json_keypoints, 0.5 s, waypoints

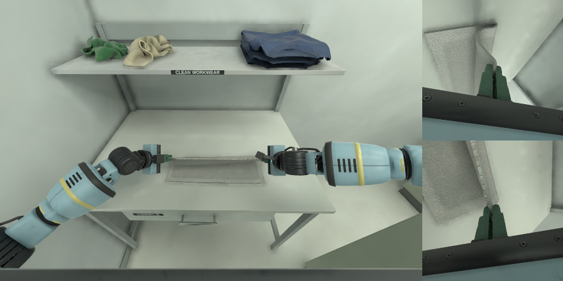R 573 -237 895, 68 12 -72, 73 0 68, 3. L 576 188 897, 62 -42 -66, 73 1 68, 3. Base. Head 0 43. Camera 138 0 1413, 73 0 -68, 0 -100 0
{"right": {"points": [491.7, -250.7, 982.0, 564.8, -236.8, 887.2, 581.6, -236.8, 902.9]}, "left": {"points": [502.2, 238.6, 976.6, 584.8, 187.7, 905.2, 568.1, 187.5, 889.6]}, "base": [0.0, 0.0, 0.000], "head": [0.000, 0.752]}

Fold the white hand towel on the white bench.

{"right": {"points": [464.0, -251.4, 947.2, 540.3, -237.7, 855.0, 554.6, -237.7, 869.0]}, "left": {"points": [475.9, 239.2, 942.1, 558.9, 188.4, 871.2, 544.6, 188.4, 857.2]}}
